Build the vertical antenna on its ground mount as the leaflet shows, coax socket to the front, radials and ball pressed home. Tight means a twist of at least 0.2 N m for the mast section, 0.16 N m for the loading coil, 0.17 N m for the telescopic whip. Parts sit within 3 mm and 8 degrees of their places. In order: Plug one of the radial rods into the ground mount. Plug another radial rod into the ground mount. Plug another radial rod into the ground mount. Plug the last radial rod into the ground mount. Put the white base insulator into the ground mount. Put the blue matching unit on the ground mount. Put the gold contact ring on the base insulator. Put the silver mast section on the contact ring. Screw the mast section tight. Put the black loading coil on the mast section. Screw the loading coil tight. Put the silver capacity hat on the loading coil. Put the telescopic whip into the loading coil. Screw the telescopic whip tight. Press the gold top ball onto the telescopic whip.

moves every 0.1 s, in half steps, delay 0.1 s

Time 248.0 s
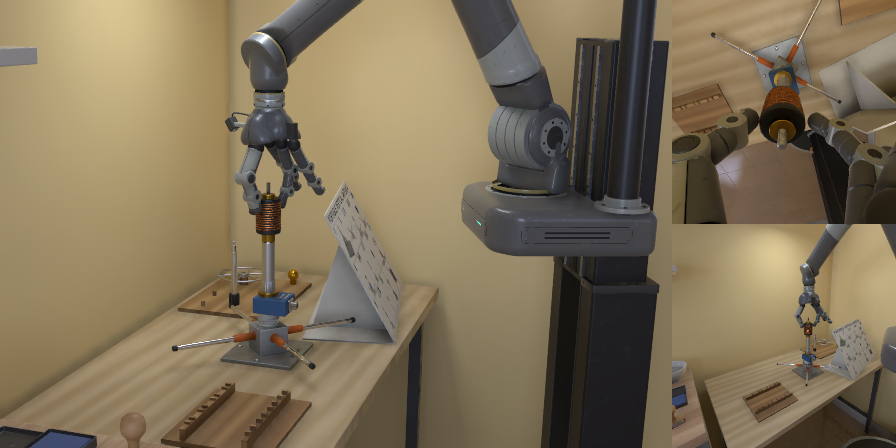C513 R471586679500600500552500585053t500460676i530620661m500537678r470619662e548464646

R501500502499396498500i500502499
R500500500499398498500r500505496
R497500499500398500500
R500500500500396500500i500501499
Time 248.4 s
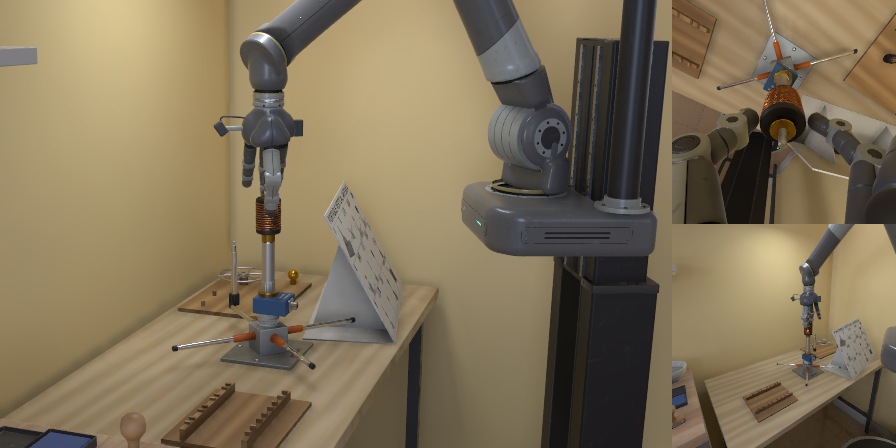C513 R471586679500600500463500593053t500460676i530623658m500537678r470624658e550462654

R500500500500396500500i500502498
R500500500500398500500r500502498
R500500500499398498500
R500500500499398498500
